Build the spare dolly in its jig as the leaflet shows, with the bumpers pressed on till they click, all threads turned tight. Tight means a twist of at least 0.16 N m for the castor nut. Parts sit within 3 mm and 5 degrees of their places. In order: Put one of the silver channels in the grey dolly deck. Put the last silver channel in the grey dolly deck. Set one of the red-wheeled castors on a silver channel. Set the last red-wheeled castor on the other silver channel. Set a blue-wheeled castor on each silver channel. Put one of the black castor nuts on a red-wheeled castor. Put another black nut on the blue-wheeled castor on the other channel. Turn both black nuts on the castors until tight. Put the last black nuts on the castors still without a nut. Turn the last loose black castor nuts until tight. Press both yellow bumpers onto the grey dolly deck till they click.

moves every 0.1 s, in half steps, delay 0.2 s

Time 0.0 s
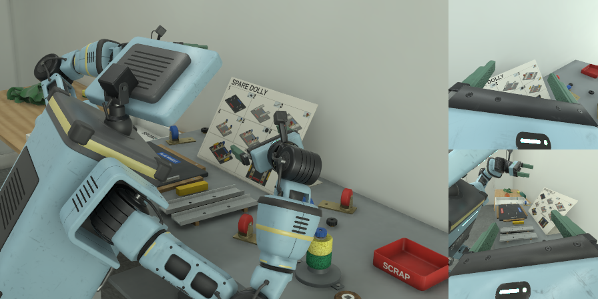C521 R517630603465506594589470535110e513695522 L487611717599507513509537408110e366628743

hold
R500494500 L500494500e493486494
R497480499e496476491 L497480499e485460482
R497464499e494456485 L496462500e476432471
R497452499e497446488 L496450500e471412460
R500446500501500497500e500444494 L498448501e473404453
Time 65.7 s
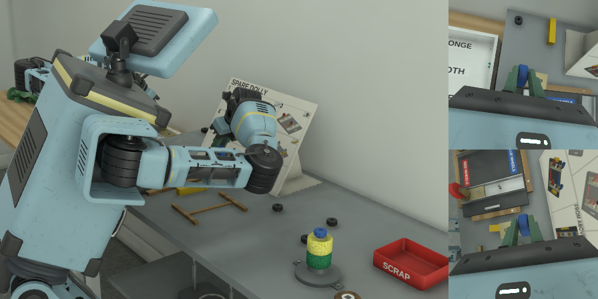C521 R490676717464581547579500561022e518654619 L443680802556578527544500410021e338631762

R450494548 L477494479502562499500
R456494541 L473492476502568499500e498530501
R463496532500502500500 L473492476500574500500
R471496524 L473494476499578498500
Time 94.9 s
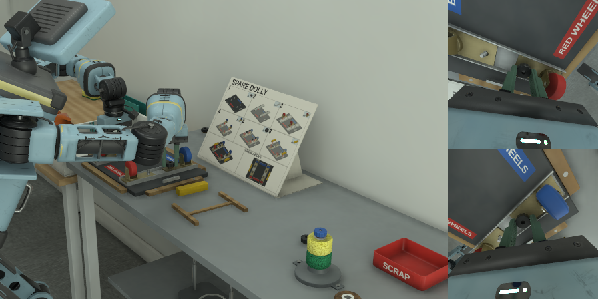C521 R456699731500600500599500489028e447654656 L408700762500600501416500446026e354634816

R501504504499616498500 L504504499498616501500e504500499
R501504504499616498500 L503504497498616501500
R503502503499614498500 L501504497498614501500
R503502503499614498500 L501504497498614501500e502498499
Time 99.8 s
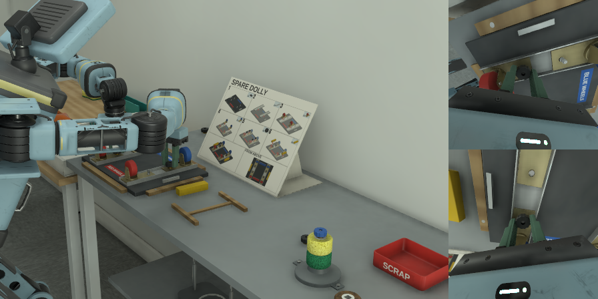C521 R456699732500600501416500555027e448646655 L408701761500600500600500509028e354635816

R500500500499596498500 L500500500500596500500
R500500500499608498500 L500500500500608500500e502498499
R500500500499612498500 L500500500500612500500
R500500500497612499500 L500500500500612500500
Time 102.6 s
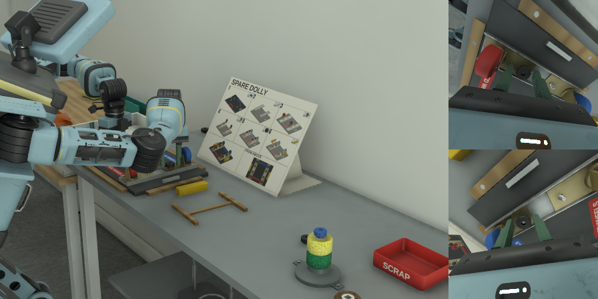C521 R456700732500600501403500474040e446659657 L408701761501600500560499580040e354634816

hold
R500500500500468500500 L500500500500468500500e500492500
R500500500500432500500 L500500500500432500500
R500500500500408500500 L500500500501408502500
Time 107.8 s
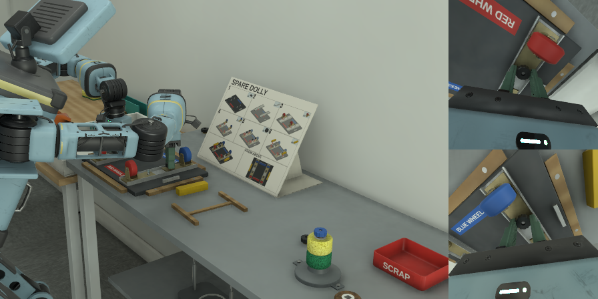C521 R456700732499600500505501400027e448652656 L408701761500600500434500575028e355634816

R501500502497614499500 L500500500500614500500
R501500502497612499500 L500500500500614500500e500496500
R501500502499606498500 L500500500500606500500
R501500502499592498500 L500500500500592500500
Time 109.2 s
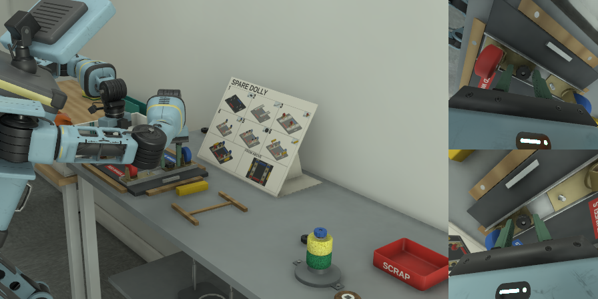C521 R456700732500600500409500459040e447656656 L408701761500600500546499589040e354633816

R498502501501388502500 L500502500500390500500e502500499
R500500500503388501500 L500500500500386500500
R500498500503386501500 L500498500500384500500
R500498500503382501500 L500500500500382500500e500498500
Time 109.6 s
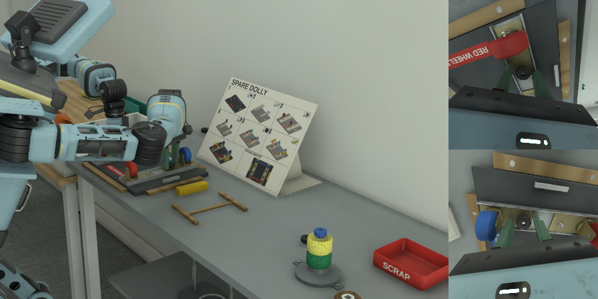C521 R456700732499600500465499406040e447653656 L408701761500600501470499595040e355634816

R498500501501380502500 L500502500500382500500
R500500500500382500500 L500500500500382500500
R500500500501382502500 L500500500500382500500e498500501
R500500500501382502500 L500500500500382500500
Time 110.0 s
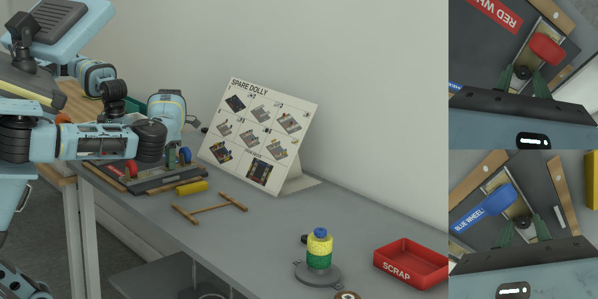C521 R456700732499600499550500414040e448651656 L408701761500600500407500537040e355634816

R500500500503384501500 L500500500500382500500
R500502500503386501500 L500500500500384500500e500500500
R502500499501386502500 L500500500500386500500
R500500500501386502500 L500500500500388500500
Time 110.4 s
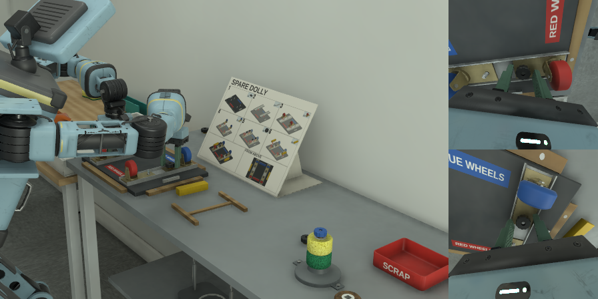C521 R456700732500600499599500484040e448649656 L408701761500600500413500451040e354634816

R501498502501386502500 L500500500500388500500e498498501
R500500500501388502500 L500500500500388500500
R500500500501388502500 L500500500501388502500
R500500500501386502500 L500500500501386502500e502500499
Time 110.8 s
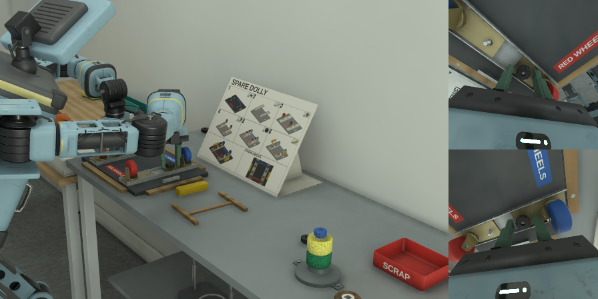C521 R456700732500600499577500564040e448648656 L408701761500600500479500402040e354634816

R500500500503386501500 L500500500500386500500
R500500500503388501500 L500500500502388499500
R500500500501388502500 L500500500500388500500e503498497
R500500500500386500500 L502500499500386500500
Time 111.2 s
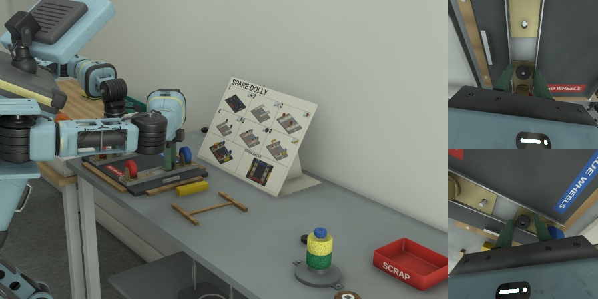C521 R456700732501600500503500600040e449646655 L408701761500600499560499420040e354635816

R500500500500392500500 L500500500500390500500
R500500500501406502500 L498500501501406502500
R500500500501426502460 L500500500500428500460e500496500
R502500499500462500500 L500500500500462500500
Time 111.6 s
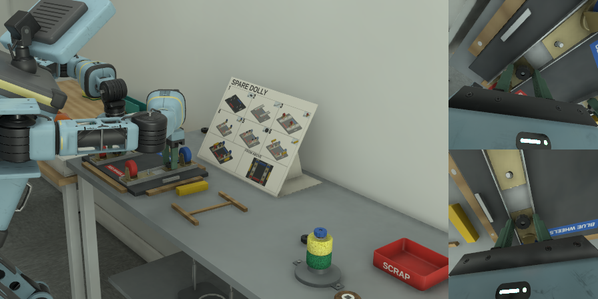C521 R456700732501600500429500570040e449645655 L408701761500600500599500489040e354635816

R502500499500500500500 L500500500500500500500
R500500500500538500500 L500500500500538500500
R500500500499568498500 L500500500500568500500
R500500500499592498500 L500500500500590500500
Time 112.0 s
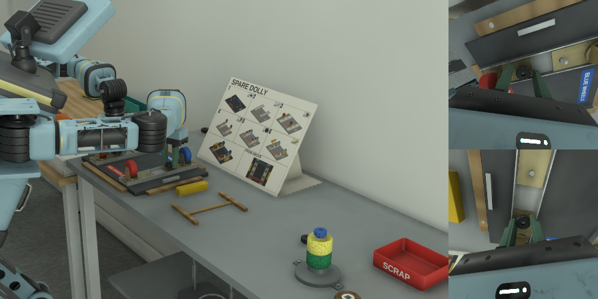C521 R456700732500600501417500556027e449645655 L408701761500600500600500506040e354635816

R500500500499608498500 L500500500500606500500e502496499
R500500500497612499500 L500500500500612500500
R500500500497612499500 L500500500500614500500
R500500500499614498500 L500500500500614500500e500496500
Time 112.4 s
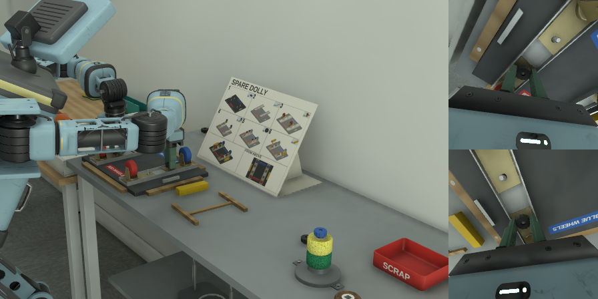C521 R456700732501600500474500597027e449647655 L408701761500600500580500440027e354635816

R500500500499614498500 L500500500500612500500
R500500500497612499500 L500500500498612501500
R500500500499612498500 L500500500498614501500e500498500
R501500502499614498500 L500500500500614500500
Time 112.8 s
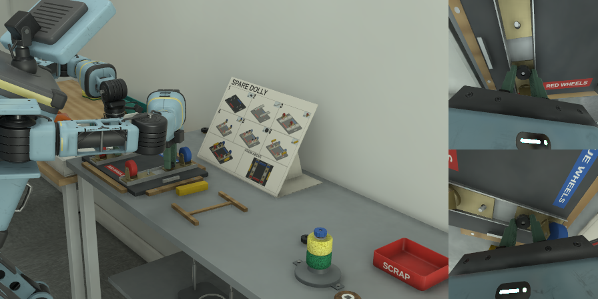C521 R456700732501600500556500583027e448647656 L408701761500600500508500400027e354635816

R501500502500614500500 L500500500499612498500
R501500502499614498500 L500500500497612499500e496496501
R501500502499612498500 L500500500498614501500
R501500502499614498500 L500500500500616500500
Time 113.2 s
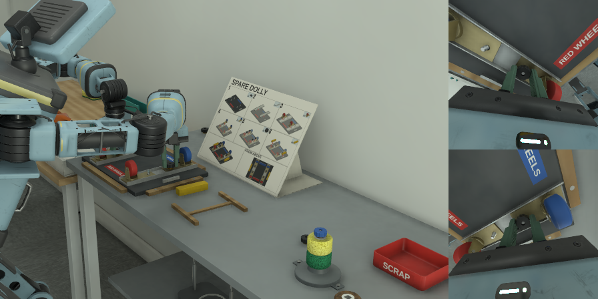C521 R456700732500600499599500513027e448648656 L408701761500600500431500428027e354634816

R500500500499618498500 L500500500500618500500e502498499
R500500500499618498500 L500500500500618500500
R500500500499618498500 L500500500500618500500
R500500500497618497500 L500500500500618500500e500496500
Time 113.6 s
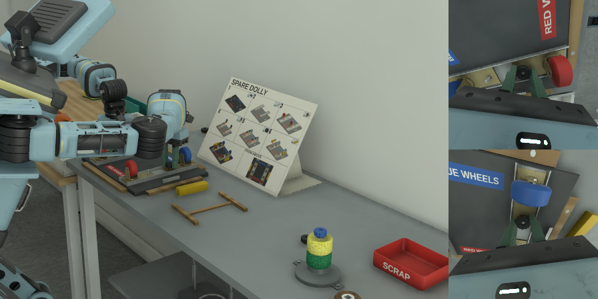C521 R456700732499600500574501432027e448651656 L408701761500600500400500507027e355634816

R500500500497620497500 L500500500500618500500
R500500500497618499500 L500500500500618500500
R500500500497614499500e493516505 L500500500498616501500e501498502
R500500500497614499500 L500500500500614500500
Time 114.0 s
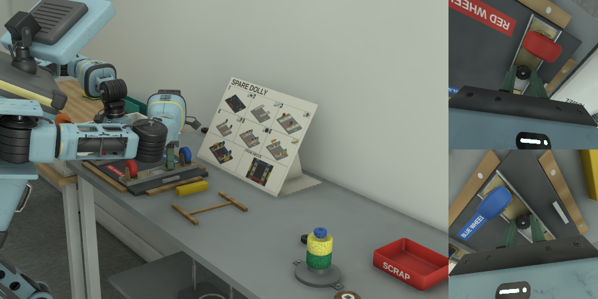C521 R456700732500600501494501400027e448653655 L408701761500600501442500582027e355634816

R501500502498614501500 L500500500500614500500
R501500502498606501500 L500500500500606500500e500496500
R501500502498592501500 L500500500500592500500
R500500500498568501513 L500500500500568500513
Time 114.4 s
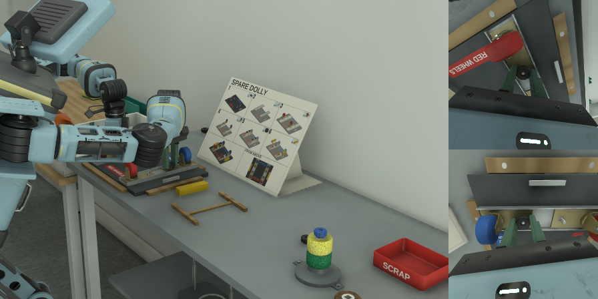C521 R456700732500600501421501439027e447656656 L408701761500600500524500597027e355633816

R501500502498534501500 L500500500500532500500
L500500500500508500500
hold
R499500498
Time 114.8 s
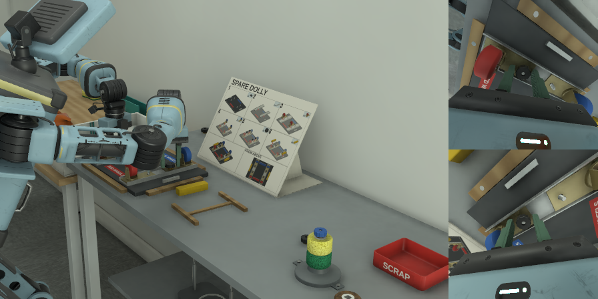C521 R456700732500600501403500475040e446657656 L408701761500600501560499580040e355633816

hold
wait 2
R500500500500474500500 L500500500500474500500
R500500500500444500500 L500500500500444500500
R500500500501418502500 L500500500500418500500e500496500
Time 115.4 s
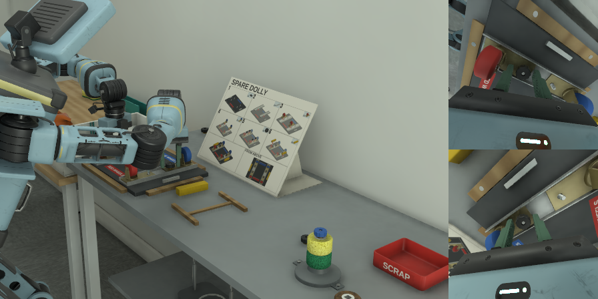C521 R456700732500600500404500472040e446656656 L408701761500600500558499582040e355634816

R500500500501398502500 L500500500500400500500
R500500500503390501500 L500500500500390500500
R500500500503388501500 L500502500500386500500e502500499
R500500500501386502500 L500500500500386500500
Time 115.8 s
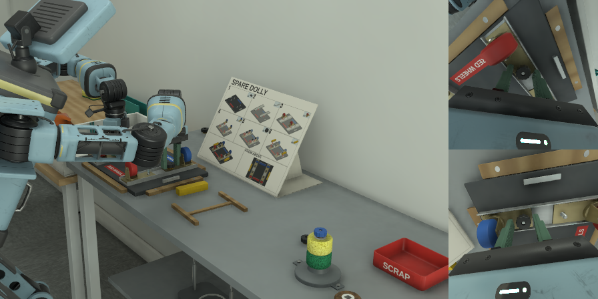C521 R456700732499600500441500419040e447654656 L408701761500600500496500600040e355634816

R500500500500386500500 L500498500500388500500
R500498500503388501500 L500498500500388500500e498498501
R500500500501388502500 L500500500500388500500
R500500500501388502500 L502500499500388500500
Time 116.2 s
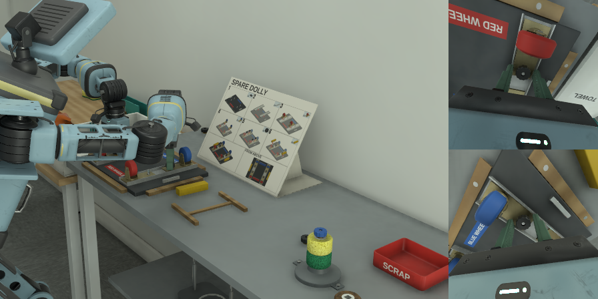C521 R456700732500600500522500402040e448652656 L408701761500600500422500563040e355634816

R498502501501386502500 L500502500501386502500e499500503
R500500500503386501500 L500500500500386500500
R502498499503388501500 L500500500500388500500
R502498499501388502500 L500500500500388500500e498500501
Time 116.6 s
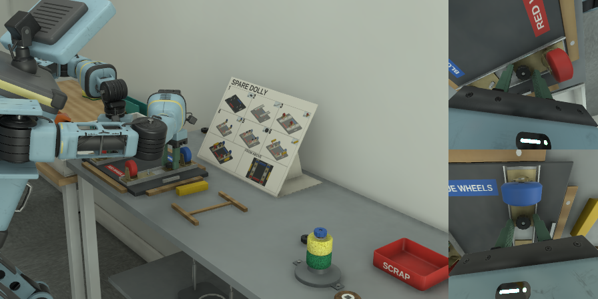C521 R456700732500600499588500452040e448650656 L408702761499600500401499483040e355634816

R500502500501388502500 L500500500500388500500
R498500501501388502500 L500500500500388500500
R500500500501386502500 L500500500501386502500e500498500
R500500500503386501500 L500500500501386502500
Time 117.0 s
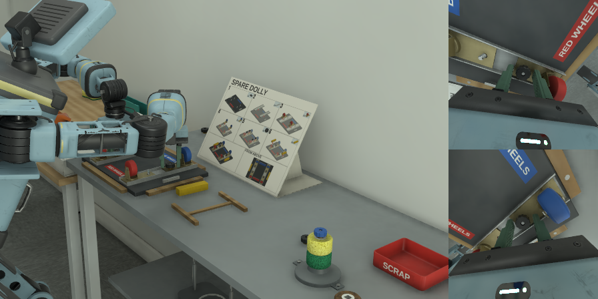C521 R456700732500600499594500534040e448648656 L408701761500600499447499415040e354635816

R500500500503388501500 L500500500502388499500
R500500500501388502500 L500502500502388499500e502500499
R501498502500390500500 L500500500500390500500
R500500500500408500500 L500498500500408500500
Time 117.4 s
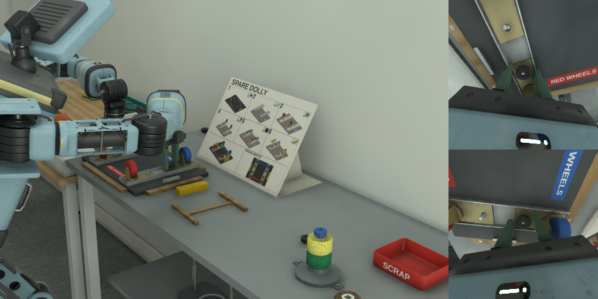C521 R456700732500600500537500593040e448647656 L408702761500600500529500404040e354634816

R500500500501432502460 L500498500500432500460
R502502499501464502500 L500500500500464500500
R502500499500496500500 L500500500500494500500
R500500500499526498500 L500500500500526500500
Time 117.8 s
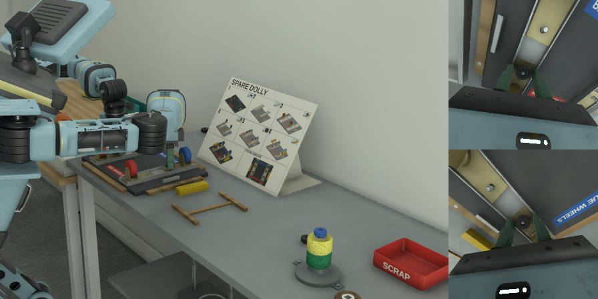C521 R456700732500600500476500597028e449647655 L408701761500600500579500438031e354635816

R500500500499554498500 L500500500500554500500e500494500
R500500500500584500500 L500500500500582500500
R500500500499606498500 L500500500500604500500
R500500500499614498500 L500500500500614500500e500496500
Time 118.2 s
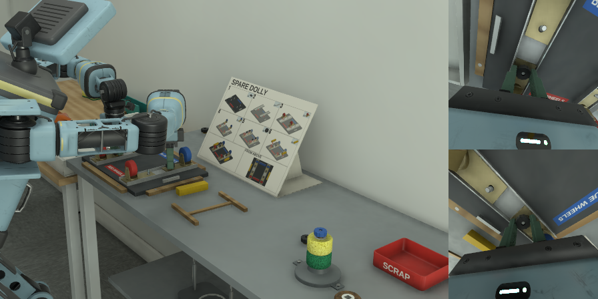C521 R456700732501600500503500600027e449647655 L408701761500600500560500420027e354635816

R500500500499616498500 L500500500500616500500
R500500500499618498500 L500500500500618500500
R500500500499618498500 L500500500498618501500e500498500
R500500500499616498500 L500500500498616501500
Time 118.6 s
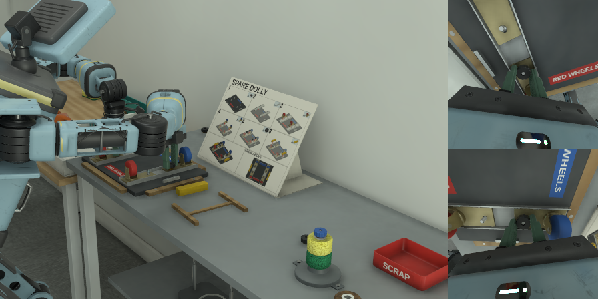C521 R456700732501600500578500563027e448648656 L408701761500600500479500402026e354635816

R500500500499616498500 L500500500500616500500
R500500500499618498500 L500500500498616501500e502496499
R500500500499618498500 L500500500498616501500
R500500500497616499500 L500500500500618500500
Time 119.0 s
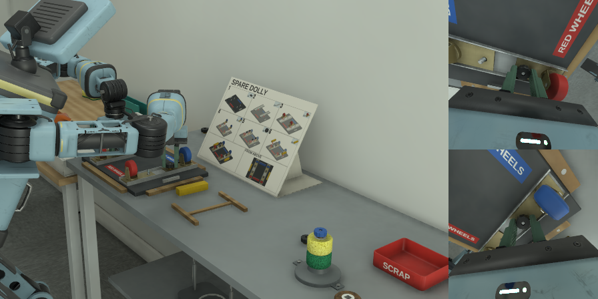C521 R456700732500600500598500480027e448650656 L408702761500600500411500454026e355634816

R500500500497616499500 L500500500500618500500e500498500
R500500500497618499500 L499500498498616501500
R500500500497618499500 L499500498498616501500e500496500
R500500500497618499500 L500500500498616501500
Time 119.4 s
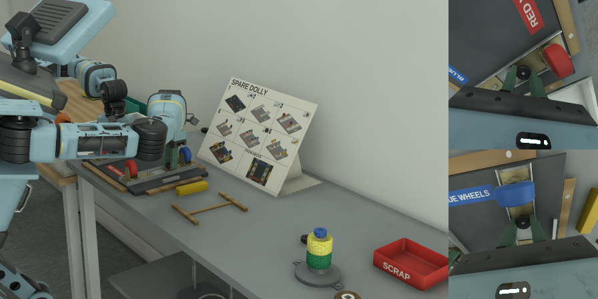C521 R456700732499600500547501412027e448651656 L408702761500600501408500539026e355634816

R500500500497614499500 L500500500498614501500
R500500500497598499500 L500500500500596500500e500496500
R500502500497576499500 L500500500500572500500
R500502500497542499500 L500500500500542500500
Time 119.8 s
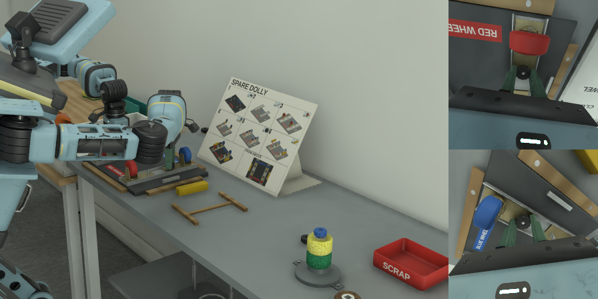C521 R456700732499600501466500406029e448653655 L408702761500600500467500594026e355634816

hold
R500500500500504500500 L500500500500506500500
hold
hold
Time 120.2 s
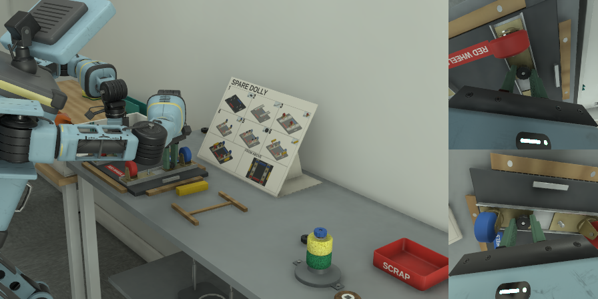C521 R456700732500600500443500418027e447654656 L408702761500600500490500599028e355633816

R500500500500514500500
R500500500500528500500
R500500500498534501500
R502500499498536501500
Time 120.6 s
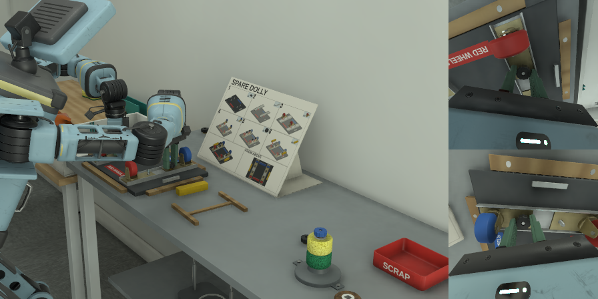C521 R456700732500600501437501422027e447654656 L408702761500600500490500599028e355633816

R502502499500524500500
hold
hold
R500502500498504501512 L498500501500504500512
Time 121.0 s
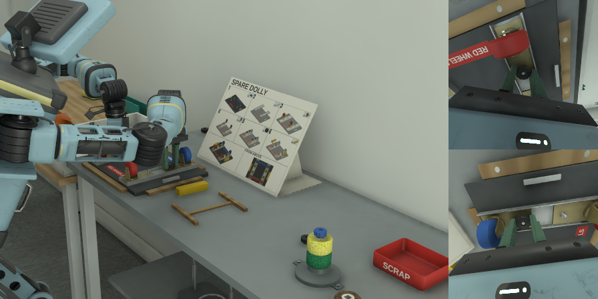C521 R456700732499600501425500434028e447654656 L408702761500600500490500599028e355633816

R500500500
R500488500500504500500 L500494500
R502472499 L500484500
R514458482500494500500 L501470504
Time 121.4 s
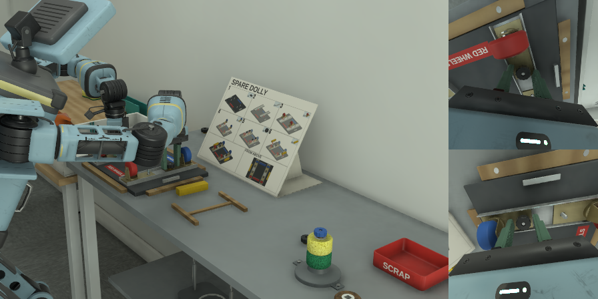C521 R456700732499600500424499435040e447654656 L408702761500600500491500600040e355633816

R531452458500484500500 L504460511500498500500
R550458431500472500500 L514462529499490503500
R563470413500460500500e530474422 L518470547500478504500
R569480407500454500500e527474414 L522478556498458507500
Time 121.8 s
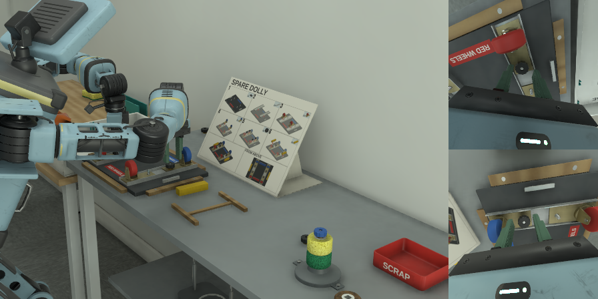C521 R461691726500600501429500429040e451649648 L409695763500600500490500600040e353631817

R568486405500452500500 L521484558497442510500
R567490403500450500500 L521488560495432510500e491490504
R569492402501450502500 L521490560495428509500
R570494404499450503500 L523490558495428509500
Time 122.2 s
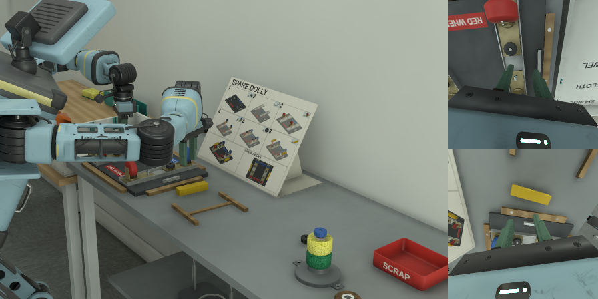C521 R476687705500600500458500409040e456646629 L413690775494600497457500590040e350629817

R568494405500450500500 L523492558492428507500
R562496411500450500500 L524494557490428508500
R557496420500452500500 L525494559490428506500
R547496434500452500500 L525494559491428504500e494502502
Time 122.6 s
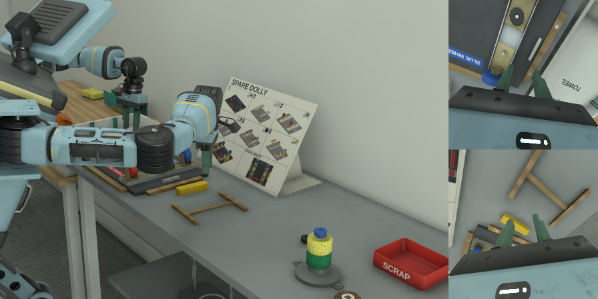C521 R490685684500600500494500400040e456644615 L418688788492599488416500554040e348630818

R538498449500454500500 L525496559490428502500e488498503
R527498464500464500500 L529496557489428500500
R518500474500474500500 L530496559489428498500
R511500485500484500500 L530496561489428498500
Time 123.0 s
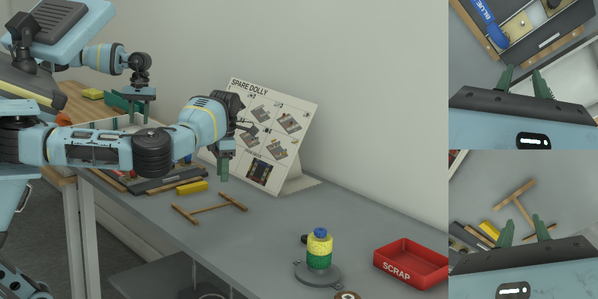C521 R500685671500600500528500404040e455643609 L424687801499597477400500501040e347631818

R506498493499492498500 L529496564490428495500
L531496563491428493500
R500500500 L529496564491428493500e486500503
L529496564493428492500e493496503
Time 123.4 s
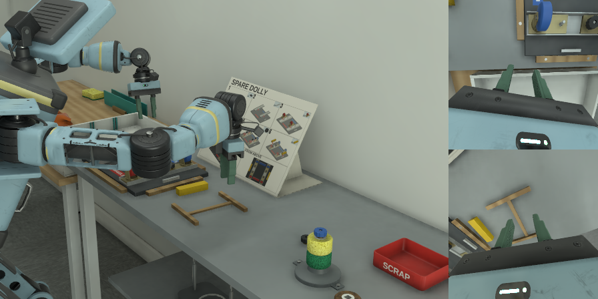C521 R502685668500600500538500408040e455642608 L431686815516595472414500449040e344632819

L530494566494428491500
L531496567494428490500
L530498570496428489500
L530496570498426490500
